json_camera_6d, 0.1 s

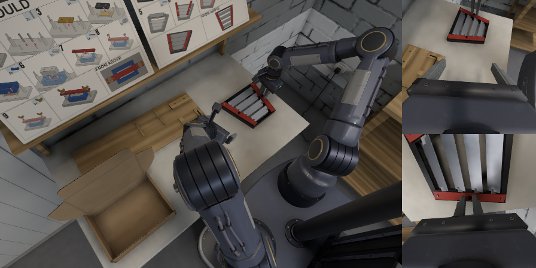R 290 -184 1136, -3 49 87, -58 -72 38, 16. L 73 -26 905, 41 -13 90, 78 56 -27, 110. Base. Camera 1755, 4 -48 -88
{"right": {"position": [0.290, -0.184, 1.136], "rotation": [-0.817, 0.490, -0.302, -0.575, -0.724, 0.381], "gripper": 0.016}, "left": {"position": [0.073, -0.026, 0.905], "rotation": [0.468, -0.817, -0.336, 0.782, 0.561, -0.273], "gripper": 0.110}, "base": [0.000, 0.000, 0.000]}

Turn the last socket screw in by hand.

{"right": {"position": [0.290, -0.185, 1.136], "rotation": [-0.436, 0.782, -0.446, -0.899, -0.396, 0.186], "gripper": 0.016}, "left": {"position": [0.073, -0.025, 0.905], "rotation": [0.468, -0.817, -0.337, 0.782, 0.560, -0.273], "gripper": 0.110}, "base": [0.000, 0.000, 0.000]}
